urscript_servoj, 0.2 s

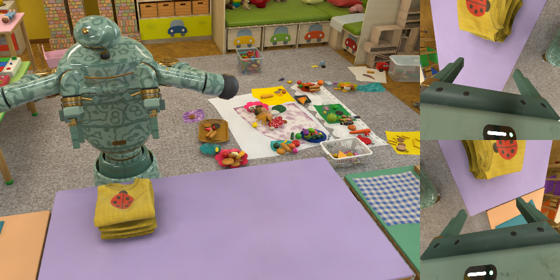R joints 118 34 -76 129 130 -127 48, 467 -108 976, 41 1 -91, 91 1 41, 110. L joints 112 41 -69 132 133 -134 47, 472 146 978, 42 -1 -91, -91 -1 -42, 110. Torso joints 168. Base. Camera 1599 106 1683, -82 17 -55, 21 98 -1
servoj([2.0672, 0.5937, -1.3296, 2.2551, 2.2757, -2.2097, 0.8339]) # right
rq_move(0) # right
servoj([1.9549, 0.7087, -1.1983, 2.2994, 2.3222, -2.3304, 0.8274]) # left
rq_move(0) # left
set_torso([0.168])
set_base([0.000, 0.000, 0.0000])

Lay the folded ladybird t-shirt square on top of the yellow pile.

servoj([2.1143, 0.6538, -1.3015, 2.1995, 2.4062, -2.2308, 0.7618]) # right
servoj([2.0136, 0.7683, -1.1764, 2.2385, 2.4447, -2.3414, 0.7465]) # left
set_base([0.000, 0.000, -0.0001])
